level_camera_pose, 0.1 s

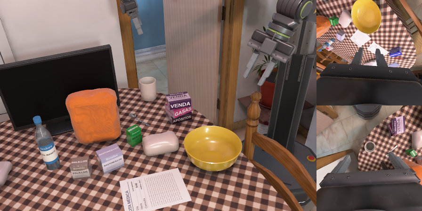R -107 403 1240, 26 97 2, 9 0 -100, 110. L 245 405 738, -41 90 -12, 76 27 -59, 35. Camera 761, -4 55 84, 100 6 0
R473601560526597502509500400110 L561601435459590488576527441035

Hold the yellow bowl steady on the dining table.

L560604433453587486573530438035
